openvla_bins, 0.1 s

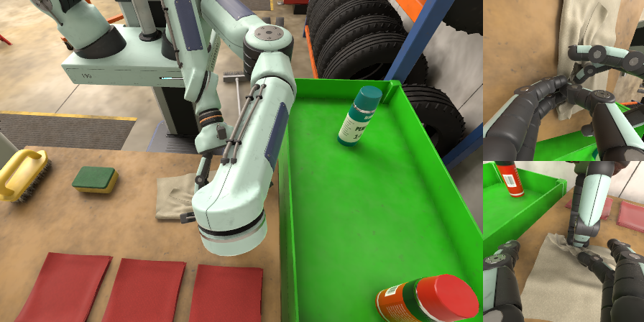R -20 78 584, 30 96 0, -94 29 -20, 134, tips 0 -92 176, 15 91 178, -15 38 178. L -37 123 566, -8 20 98, -20 -96 18, 0, tips 0 4 174, 15 -2 177, -15 -4 176. Camera 1345, -2 -60 -80

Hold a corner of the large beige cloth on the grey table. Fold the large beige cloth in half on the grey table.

128 127 129 128 128 128 225 128 128 128 128 128 128 128 128 128 128 128 128 128 128 128 0 128 128 128 128 128 128 128 128 128
